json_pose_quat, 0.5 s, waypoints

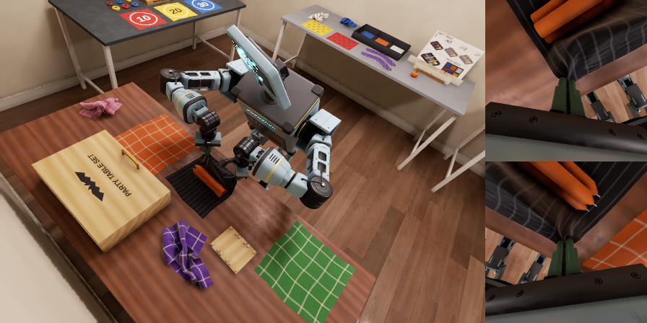R 428 -92 70, -9 0 -100, 70 -71 -6, 2. L 427 99 71, -8 -1 -100, -70 -71 6, 2. Base. Camera 1048 412 1005, -58 -29 -76, -63 75 19
{"right": {"position": [0.428, -0.092, 0.070], "rotation": [0.018, -0.925, -0.378, 0.043], "gripper": 0.002}, "left": {"position": [0.427, 0.099, 0.071], "rotation": [0.019, 0.923, -0.382, -0.037], "gripper": 0.002}, "base": [0.000, 0.000, 0.000]}

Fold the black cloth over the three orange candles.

{"right": {"position": [0.456, -0.095, 0.086], "rotation": [0.028, -0.922, -0.378, 0.082], "gripper": 0.000}, "left": {"position": [0.455, 0.099, 0.087], "rotation": [0.033, 0.920, -0.382, -0.075], "gripper": 0.000}}
